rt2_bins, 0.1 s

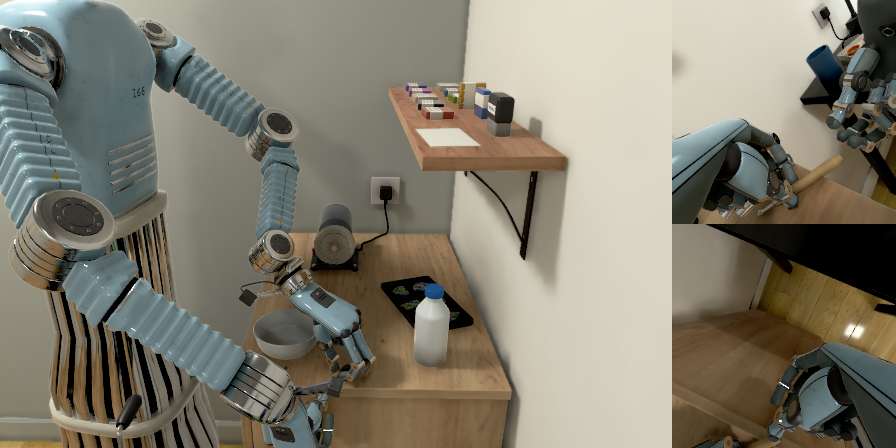R 495 -194 9, 12 99 -9, 4 -9 -99, 21, tips 16 70 127, 26 107 127, 6 107 127, -9 63 72, -21 61 63. L 505 -90 17, -3 3 -100, -94 33 3, 7, tips 16 -78 126, 25 -101 127, 7 -102 127, -9 -64 60, -21 -62 53. Camera 655 -858 616, -19 91 -38, 98 20 -1

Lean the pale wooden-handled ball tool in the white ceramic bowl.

0 128 128 128 128 128 128 204 128 128 128 128 128 128 128 128 128 128 128 128 128 128 128 128 128 128 128 129 140 255 128 128 127 129 129 127 128 128 128 127 128 126 128 128 127
